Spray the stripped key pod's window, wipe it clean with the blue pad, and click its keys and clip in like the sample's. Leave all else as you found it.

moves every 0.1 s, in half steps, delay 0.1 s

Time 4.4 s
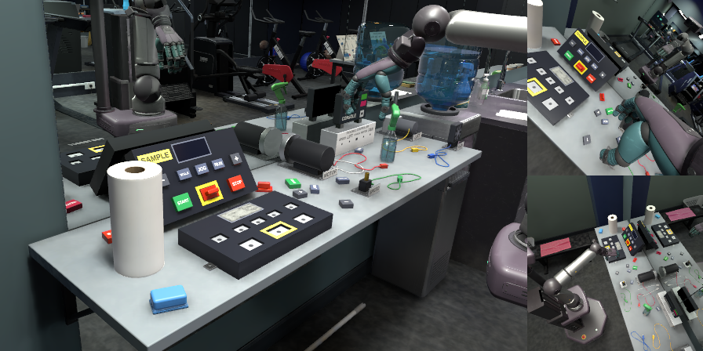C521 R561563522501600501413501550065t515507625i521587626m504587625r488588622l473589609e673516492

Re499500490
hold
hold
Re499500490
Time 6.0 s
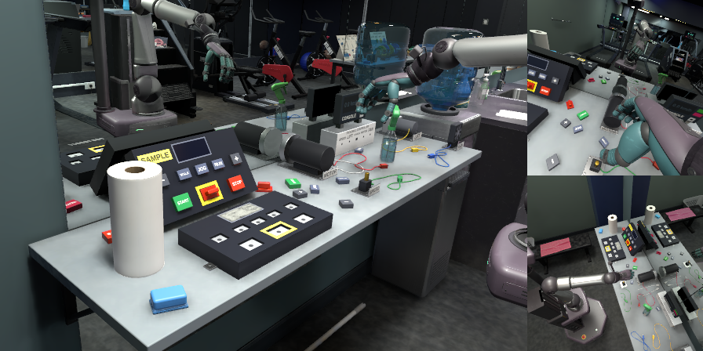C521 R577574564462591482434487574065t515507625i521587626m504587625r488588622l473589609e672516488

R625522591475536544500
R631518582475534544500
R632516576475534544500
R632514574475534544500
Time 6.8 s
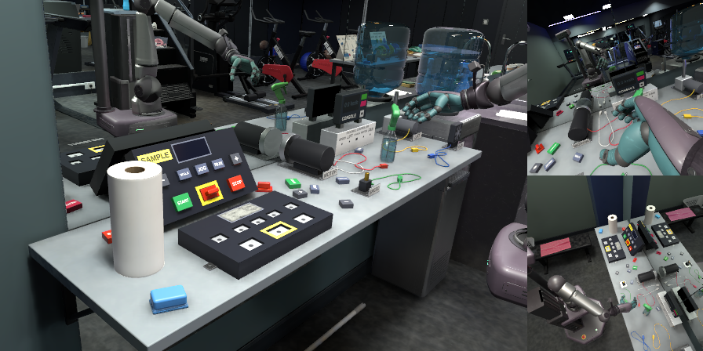C521 R614579590420558484472489595065t515507625i521587626m504587625r488588622l473589609e666516494

R579540614477534546500
R557548620479532544500
R539550615481530540500
R522544599484524533500
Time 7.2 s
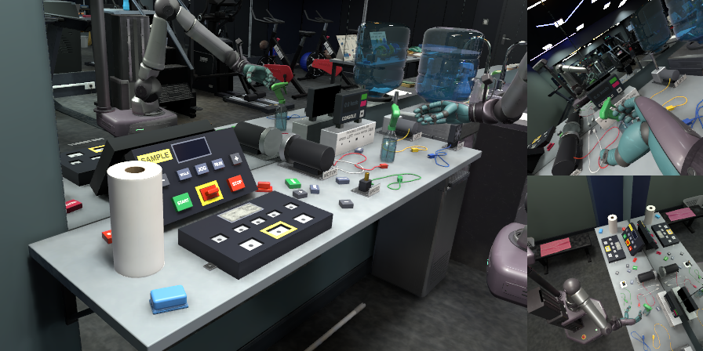C521 R627585610405531496495498600065t515507625i521587626m504587625r488588622l473589609e658519514

R510534573488518525500
R498522546493512517500
R490510525497508508500
R491504511498504504500
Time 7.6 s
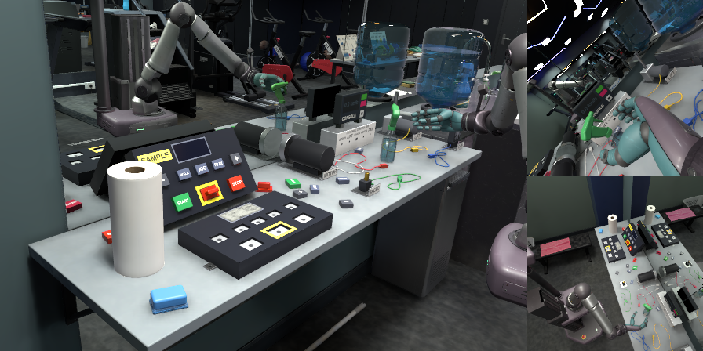C521 R629590623402518504505504600065t515507625i521587626m504587625r488588622l473589609e654526530

hold
hold
hold
R500498498
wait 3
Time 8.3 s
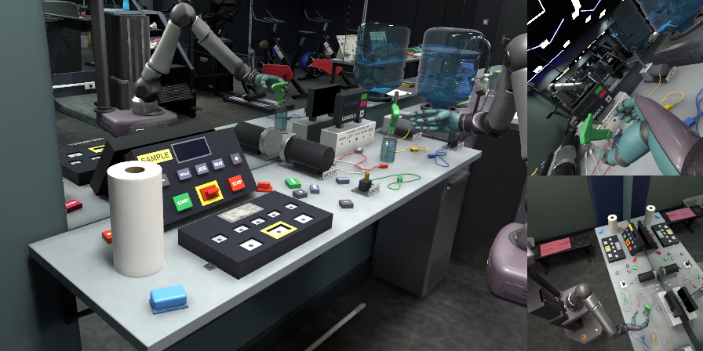C521 R628590624402517505506505600065t515507625i521587626m504587625r488588622l473589609e654526531

R500498496
hold
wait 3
R476500506500504500500t500504500i500497500m500496500r500496500l500496500
R451500514500506500500
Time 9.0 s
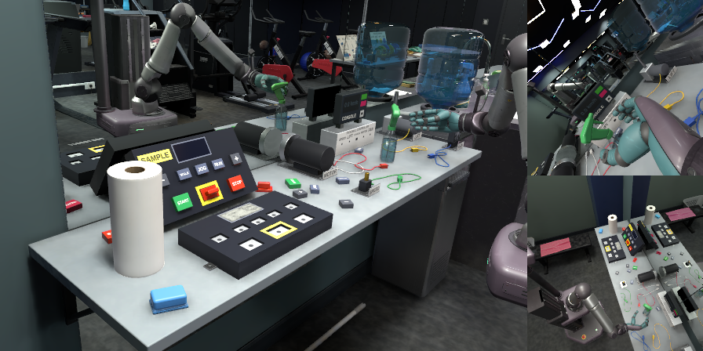C521 R628590624402517505506505600065t515507625i521587626m504587625r488588622l473589609e654526530

R431500515500506500500
R429500511t500503500i500500499
R436500507t500507500i500497500m500498500
R448500504t500502500i500499500m500499500
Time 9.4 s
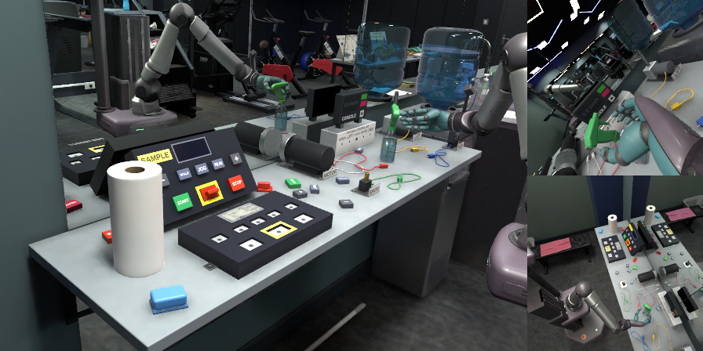C521 R619590626402517507508505600058t515511625i521584626m504583625r488584622l473585609e651526529

R468498502t500498500m500501500
R484498499m500501500
hold
Rt500506500i500494500m500494500r500494500l500494500
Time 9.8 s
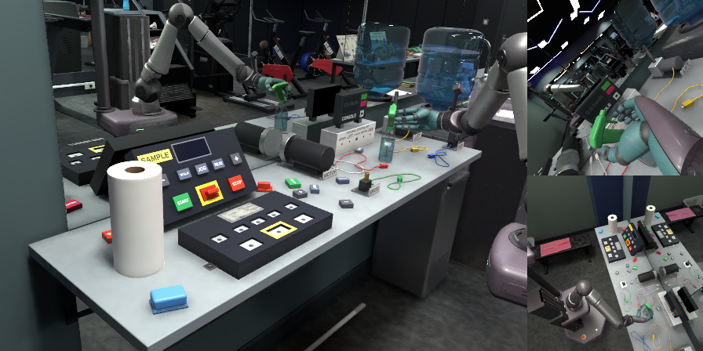C521 R612590627402517508509505599056t515512625i521583626m504583625r488584622l473585609e649526529

Rt500512500i500488500m500488500r500488500l500488500
Rr500489500
Rt500504500i500499500m500499500r500495500l500496500
Rt500508498i500497499m500498499r500495500l500496500
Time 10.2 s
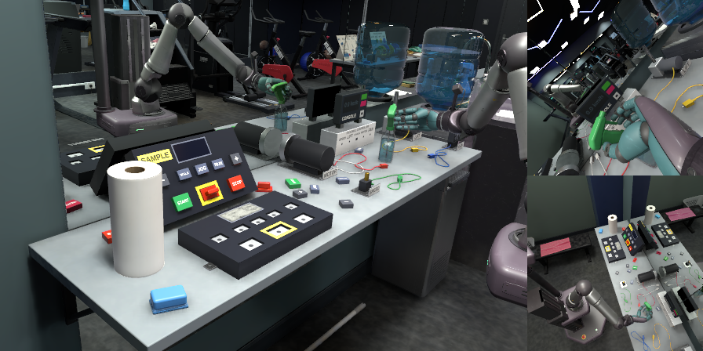C521 R612590627402517508509505599038t515520625i521573626m504574625r488574622l473575609e649526528

hold
Rt501508498i500495499r500496500l500496500
Rm500496500
Rt501504500i500497500m500497500
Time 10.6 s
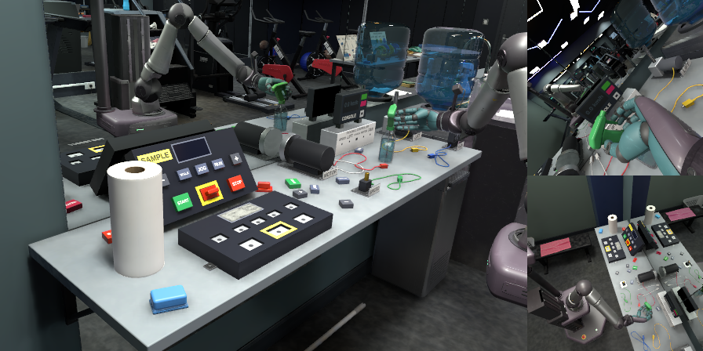C521 R612590627402517508509505599036t514522624i521573625m504574625r488569622l473572609e649526529

hold
hold
Rt502506499i500497499m500497499r500498500l500498500
hold
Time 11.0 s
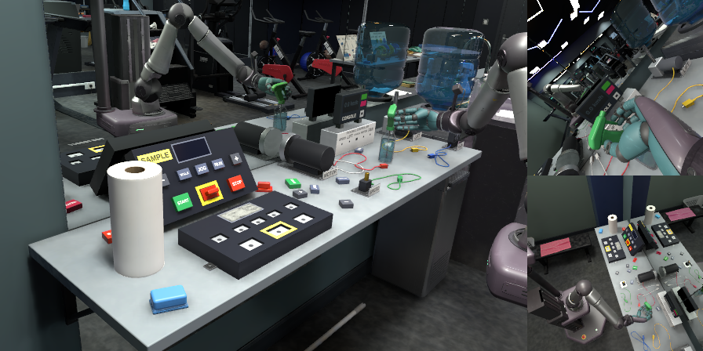C521 R612590627402517508509505599036t514522624i521572625m504573625r488568622l473570609e649526529

R500482498
R500454498
R497432482496494500500
R491424459492484501500
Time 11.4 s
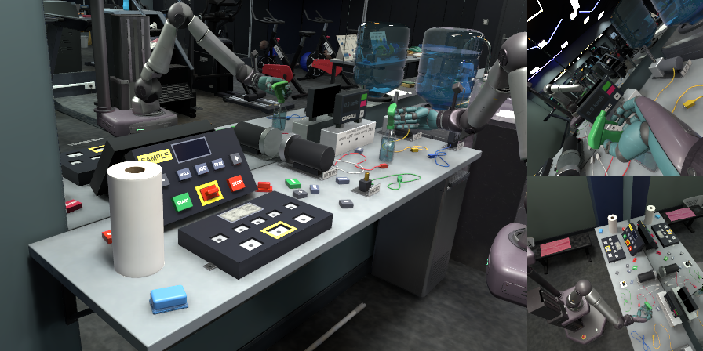C521 R612588627402517508509505599035t515522624i521572625m503573625r488566622l472568609e650525527

R481438429486472501500t501507499i499496500
R472462402480458500500t501508499m501497500
R465484382474450500500t501509499i500495500
R460494373472446498500t501509498
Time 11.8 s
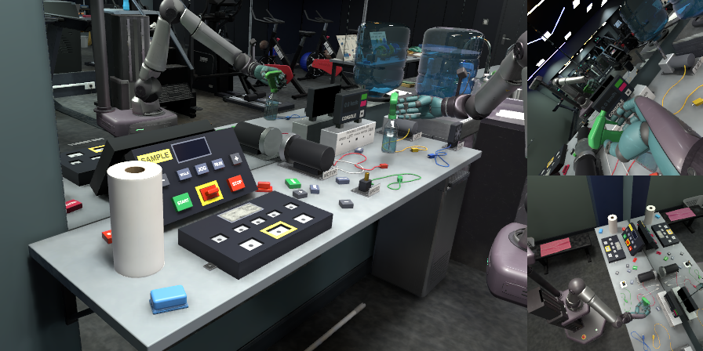C521 R609578617402517494496512599035t515523624i521572625m504573625r488566622l472568609e654521519

R454498369472444496500t501507498i500496499
R448500370471444492500t501505499i499497499
R442500372473444490500t502504499i499498499
R434498375475444486500
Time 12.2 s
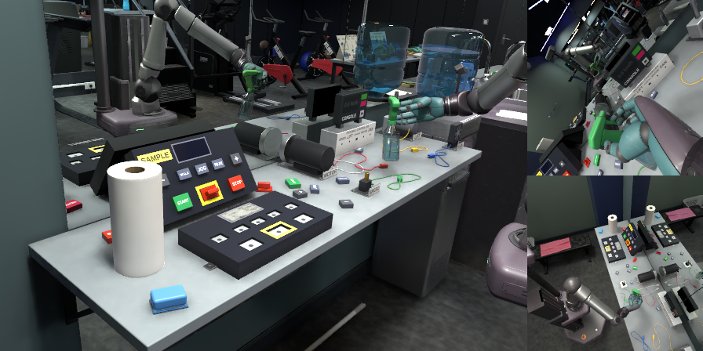C521 R602578596408516463468527591035t514522624i521572625m504573626r488566622l472568609e656519513

R429498379477444484500t502507499i500497500
R421498382478444480500t503509499i500496500
R417500384480444477500m500496499
R415498384480444477500e472504498
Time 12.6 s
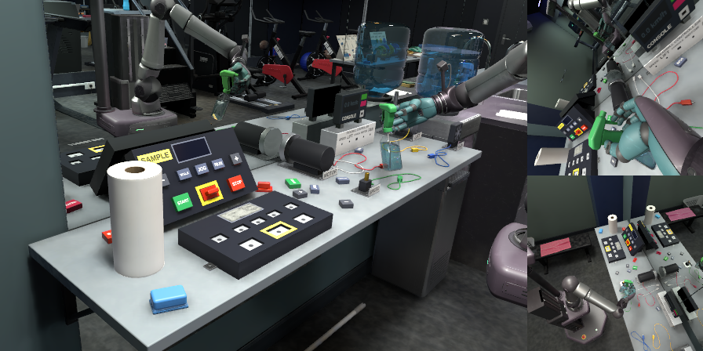C521 R591578575425516435446542573035t514522624i521572626m504573626r488566622l472568609e656519510

R415498384480444477500t503506499
R415500382480444477500t502504499i500497499m500497499
R413500382482444477500t502503499
R411502384482446475500i500498499m500498499
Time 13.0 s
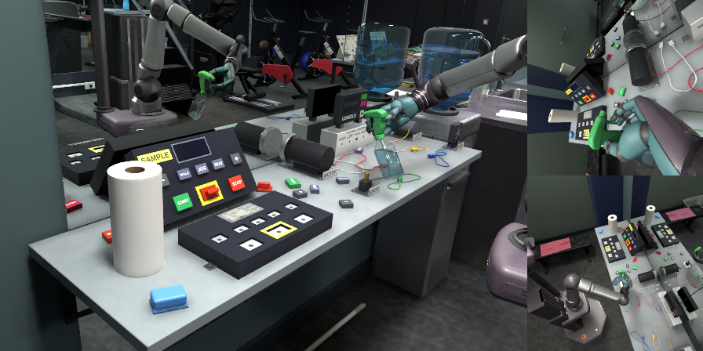C521 R578578555451516414433557548035t514523624i521572626m504573626r488566622l472568609e651519511

R407508387484446475500t503504500
R403516389488444473500t504509499i499496500m501497499
R400526395490444473500t504510499
R396534400494444472500
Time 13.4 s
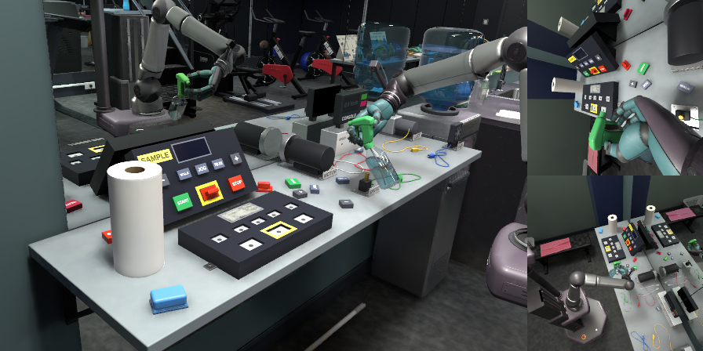C521 R564579537482512402431569521035t514522624i521572625m504573625r488566622l472568609e642523514

R392542406498444472500t504508498e380568525
R391550410502446472500t504506499i499496499
R391554418504448472500t503504499m500497499
R398554424504452474500t503503499i499497499
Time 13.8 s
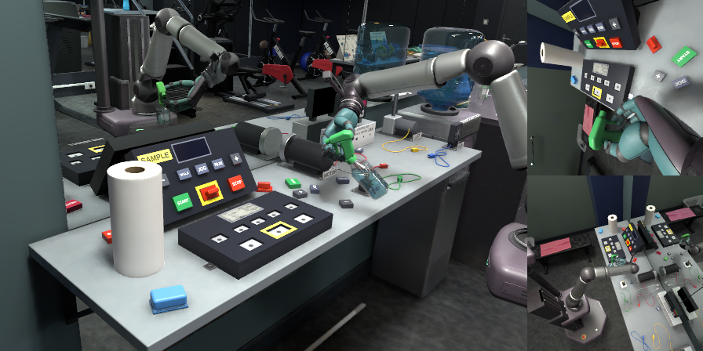C521 R548585521515510402440580499035t514523624i521573626m504573625r488566622l472568609e624532519

R415546436504458478500t503504499
R438534453503468484500t504507499i500496500
R462520469501480490500t505510499r500499500
Ri500495499m500496499
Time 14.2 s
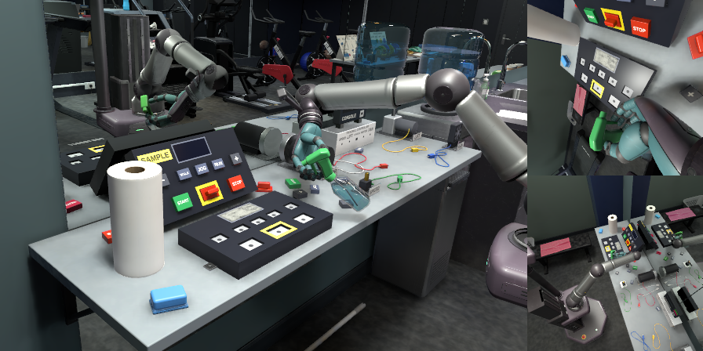C521 R534593510540509409453587488036t514521624i521572625m504573625r488566622l472568609e605549520

R494502494t502509499
Rt501507499
Rt501506499m501497500
Rt503505499i499496500m501498500
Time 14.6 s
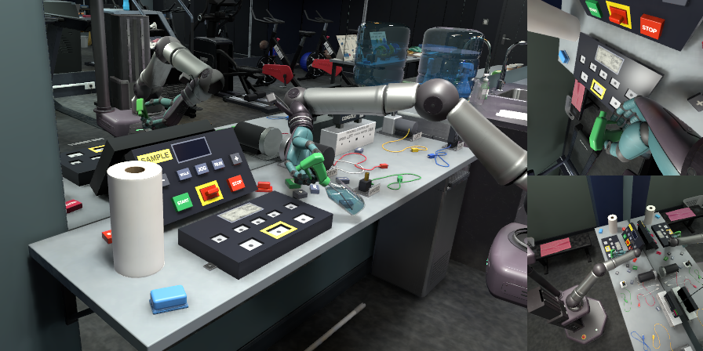C521 R531595508544508411455588486035t513522625i522573625m503572625r488566622l472568609e602554521

hold
Rt503504499i499497500
R504498502t503503499
R506498504
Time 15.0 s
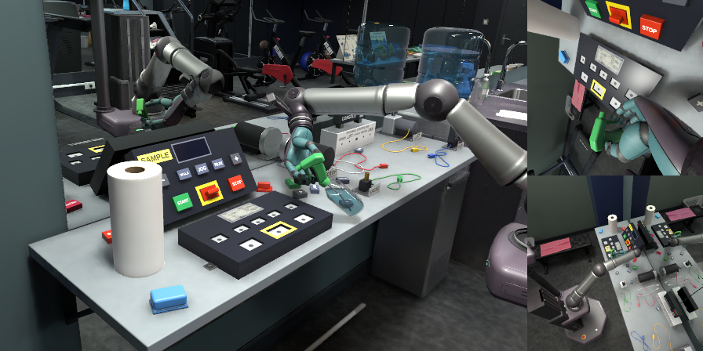C521 R531595508544508411455588486036t512522624i522573626m504573626r488566622l472568609e602554521

Rt503503500
Rt503506499i499496499
Rt503508499i499495499m500497499
hold
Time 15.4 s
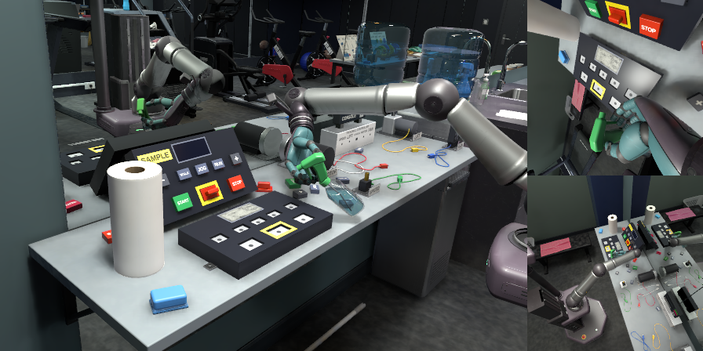C521 R532595509544508411455588486036t512522624i522573626m504572626r488566622l472568609e602553521

Rt504508499
Rt504510498i499494499
Rt505518496i499490498m500495499r500499499
R502496500t505525493i499486497m500493498r500498499
Rr500497499
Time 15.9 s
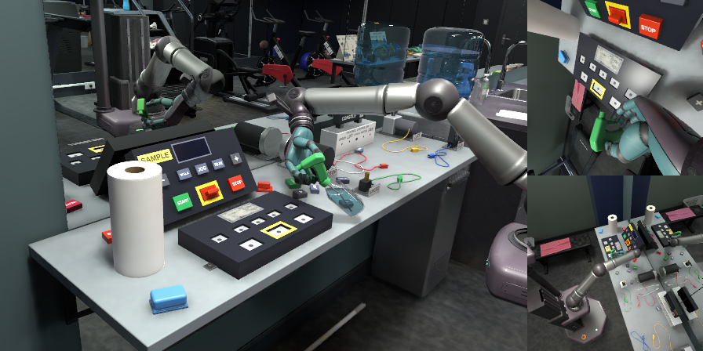C521 R532595509544508411455588486035t512523624i522572625m504572625r488567622l472568609e602553521

hold
hold
Rt506523492i499485496m501496499r500496499
Rt506528489i499482495m501495498r500495499
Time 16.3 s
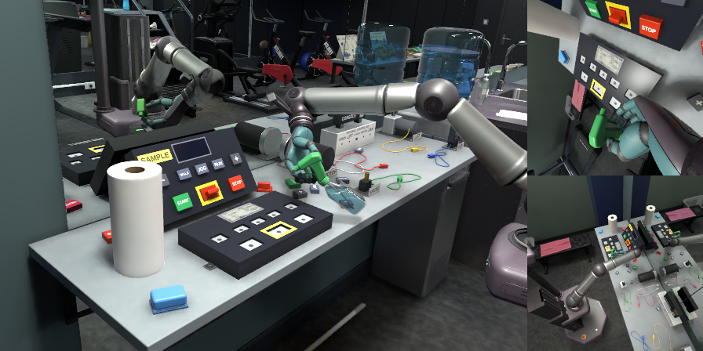C521 R532595509544508411455588486026t512528623i522572625m503568624r487567622l472568609e602553521

hold
Rt507528489i499482495m500495498r501496499
Rr501499499
hold
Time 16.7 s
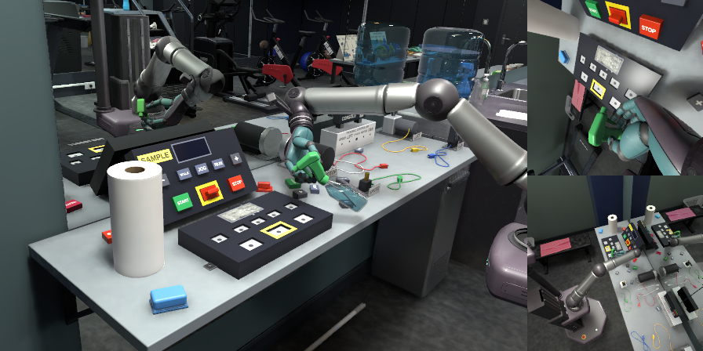C521 R532595509544508411455588486023t511531623i522571625m504567624r487565622l472568609e602553521

Rt507525490r500498499
hold
hold
R532482522498512506500
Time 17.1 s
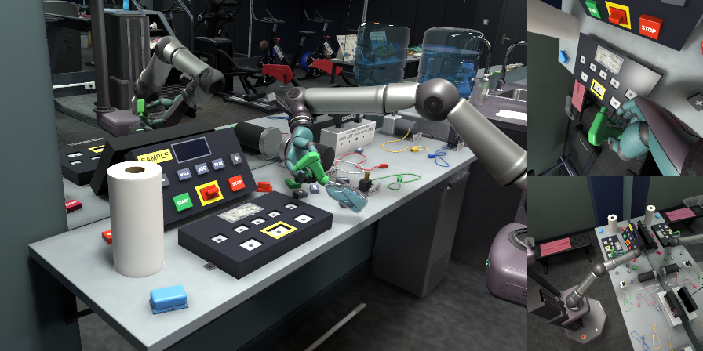C521 R532595509544508411455588486022t510532623i522571625m504568624r488564621l472568609e602553521

R561466541497526512500t507519493i498486496m500496499
R593448563496542520500t506516495i498488497m500497500r500501501
R610442572496550524500t506513496i498489498m500498500e629382484
R617442581496554526500t506511497i499490498e633394476
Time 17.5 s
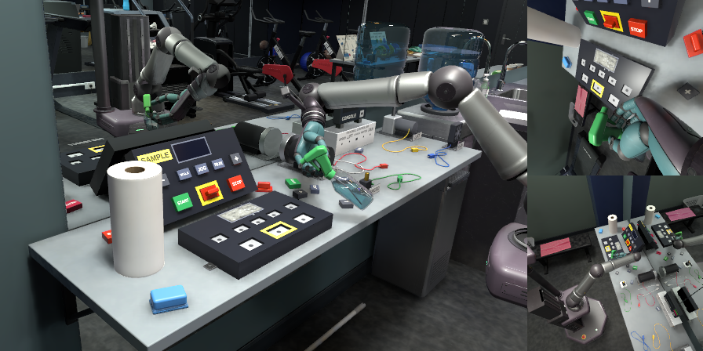C521 R538591514533509406449585490022t510532623i522571625m504567624r488564621l472568609e611543521

R619444585498556528500t506510497m500499500r500501500
R615452593502556528500t506514496i499486497m500495499r500498499l500495500
R614458598504556528500
R610468604508556527500t506514497m500496500r500499500
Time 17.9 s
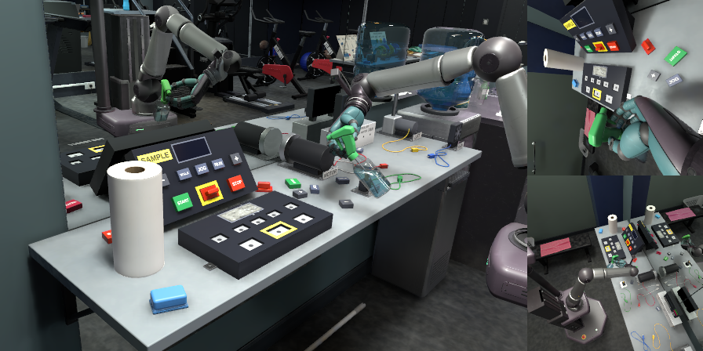C521 R555582527501510401435576507024t510531623i522571625m504567624r487564621l472567609e632527517

R605478608512556525500t506514497i499487498
R601486611514556525500
R597492613516554523500
R595496615518554523500t506514496i499488497r500499500
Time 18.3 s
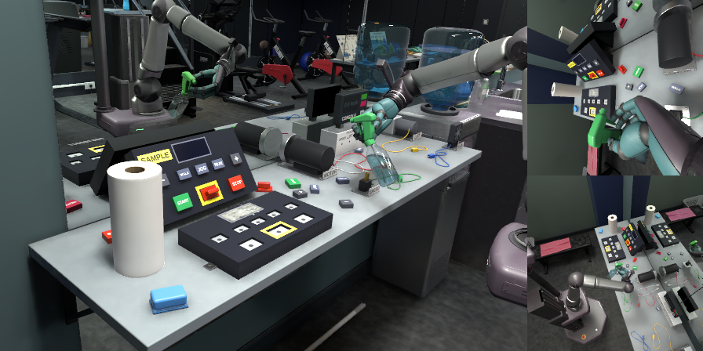C521 R571578545469514406431564533023t510529624i522570626m504565625r487563621l472563609e647521512

R593498615520554523500t506513496i499488497
R591498615520556523500t506512497i499489497m500499499
R591498615520556523500t506511497
R591498615520556523500
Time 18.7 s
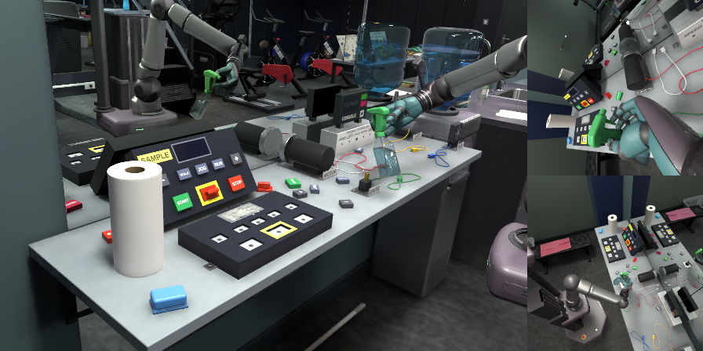C521 R584578564440517422437551559023t510529624i522570626m504564625r487562621l472563609e654519511

R589498616522554520500t506514496i499488497r500499500
R585498616523556518500
R581500616523556514500
R577498618525556510500e497506516
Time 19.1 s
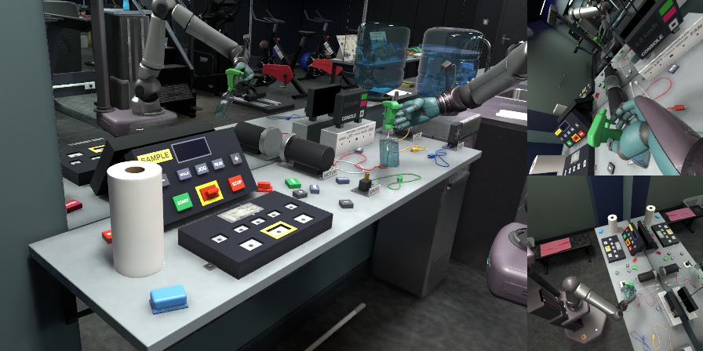C521 R597577584417516446454536581024t510529624i522571626m504564624r487561621l472563609e656519512

R573498619527556508500
R569498621530558504500
R565500619530558502500
R558512608528554502500
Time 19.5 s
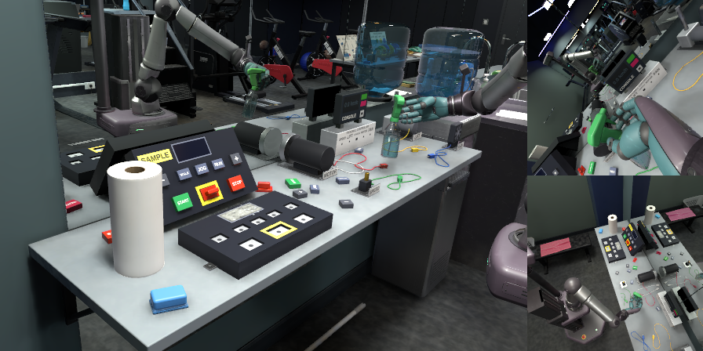C521 R609578605404517477480520596024t511529624i522571626m504564624r488561621l472563609e656520515

R549524593522546500500t503514496m501500501
R533536562514530501500
R517538533
R505528512
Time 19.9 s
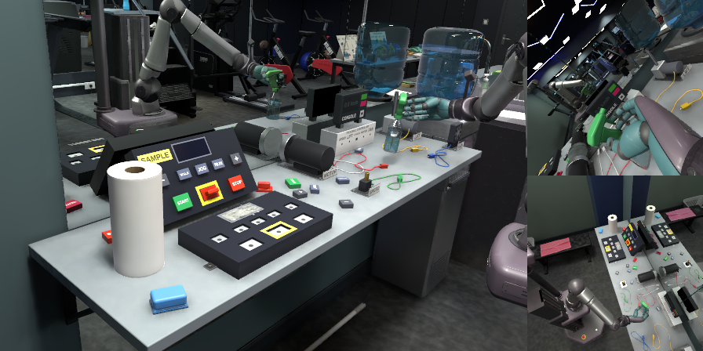C521 R617581622402519505506507600024t511529624i522571626m504564624r488561621l472563609e654522521

hold
R500504498502502500500
hold
hold
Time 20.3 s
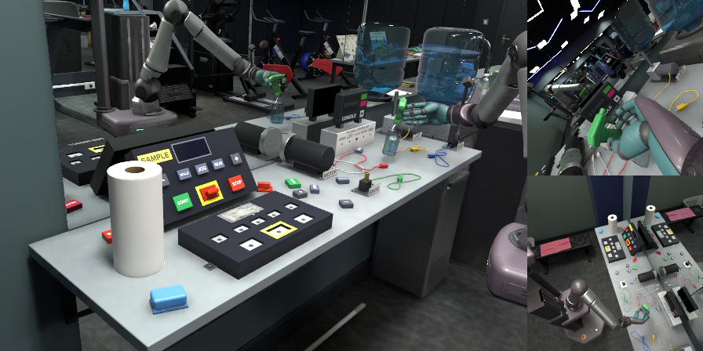C521 R617585624402518507509506599024t510529624i522571626m504564625r488561621l472563609e653523523

R502498498500500502500
hold
R502498498
hold
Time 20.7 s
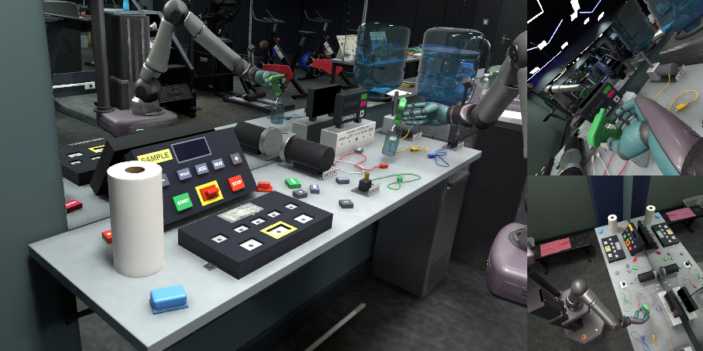C521 R617585624402518508509505599024t510529624i522571626m504564625r488561621l472563609e653523523

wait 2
R500498496
hold
R500498496
hold
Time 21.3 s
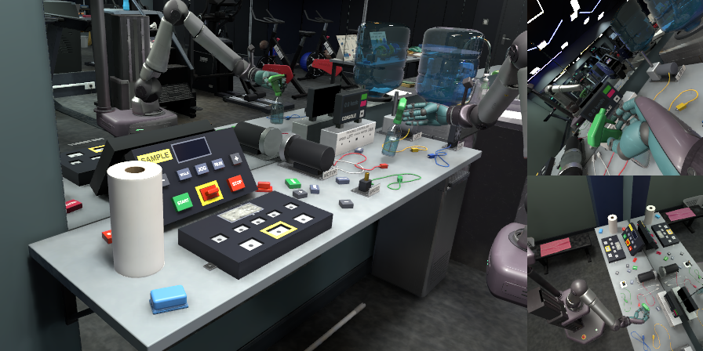C521 R617585623402518508509506599024t510529624i522571626m504564625r488561621l472563609e653523523

hold
R502510500512500499500
R504522502524500498500
R506530504528500498500
R506528504526500498500
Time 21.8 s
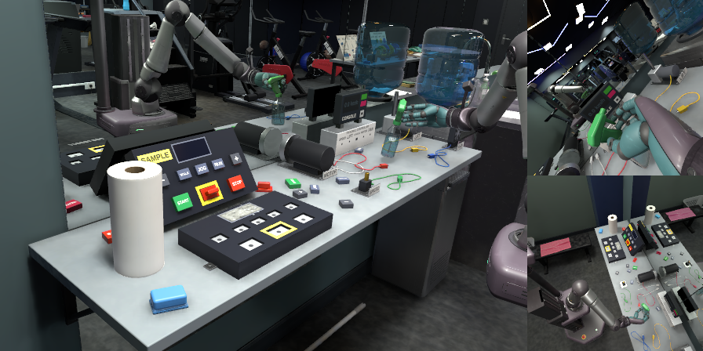C521 R617587623402518509509498600024t511529624i522571626m504564625r488561621l472563609e653524525

R504524500518500501500
R502520498t502511497i499491498
R502514498504500500500t500504499i500497499
Rt500499500i500501500m500501500r500501500l500501500
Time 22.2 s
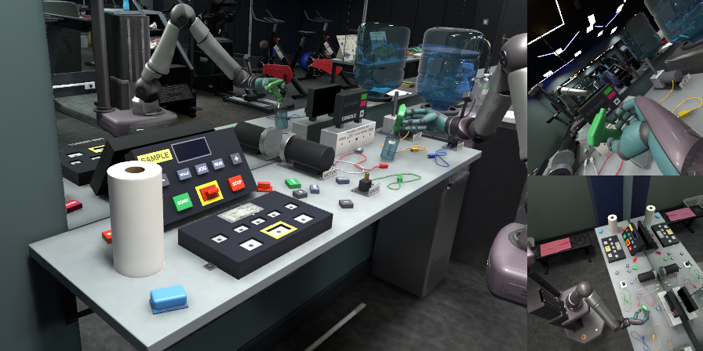C521 R618591624402517511509489599025t511528624i522572626m504564625r488561621l472563609e651527530

Rt500497500i500502500m500504500r500504500l500504500
Rt500495500i500503500m500506500r500506500l500506500
Rt502482500i499515499m500517501r500518501l499518501
Rt503484500i499513499m500516500r500515501l499518500
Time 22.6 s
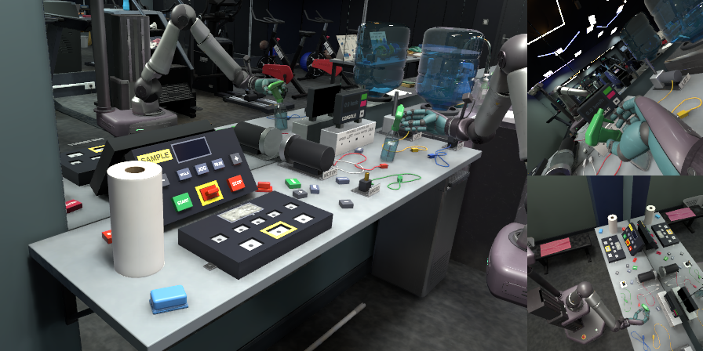C521 R618592624402518511509488599033t510524624i522576626m504568625r487566621l472568609e651527531

Rt504489500i499505499m500512500r500513500l501513499
Rr500507500l501506499
hold
hold
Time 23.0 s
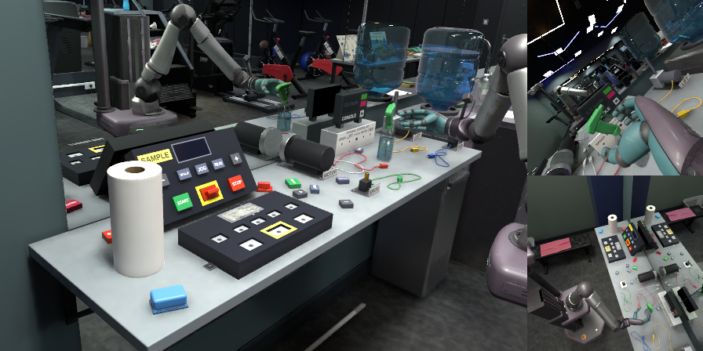C521 R618592624402518511509489599058t514510624i521584625m504583625r487582622l472585609e651527531

hold
R538498495
R567498485502498500500t500495500i500505500m500506500r500506500l500504500
R563492457510490493500t500493500i500507500m500508500r500508500l501504499
R526484426517478487500
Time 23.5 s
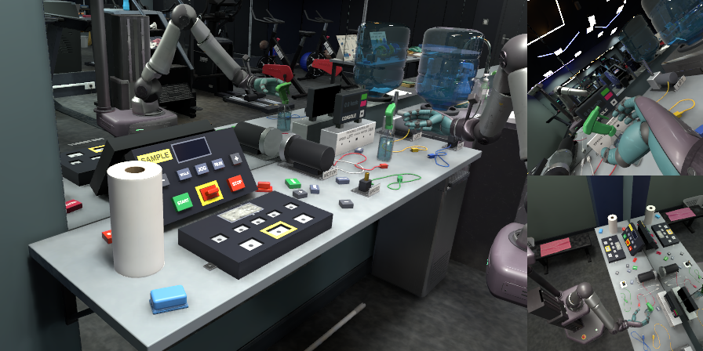C521 R624592623402518511508488599063t515508624i521586625m504586625r487586622l472589609e652527531

R476478402525468480500l500502499
R441476388528462476500
R421478386530460474500
R413480384530458474500
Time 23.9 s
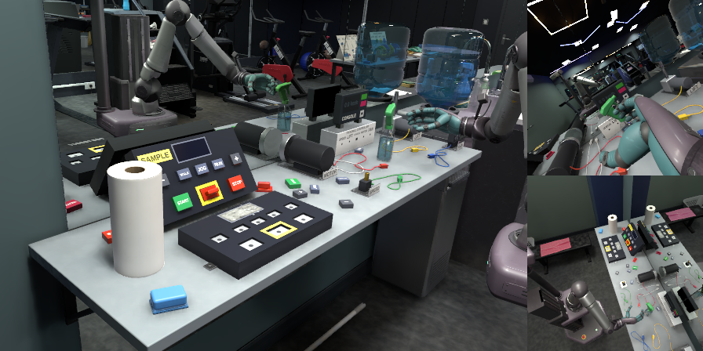C521 R621589607404528497490475596072t515503624i521590625m504591625r487591622l473588609e655523525

R407484385530458476500
R403488385530460476500
R401492387530460476500
R399496389530462476500
